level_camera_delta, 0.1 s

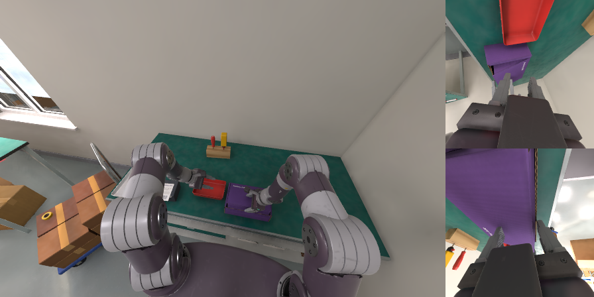R 142 783 375, -37 90 25, -20 19 -96, 72. L -63 704 450, 67 71 20, 19 -42 88, 40. Base. Head 12 44. Camera 902, 0 70 72, 100 0 0

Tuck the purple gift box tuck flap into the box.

R500506499489500503499 L500500500 E500500
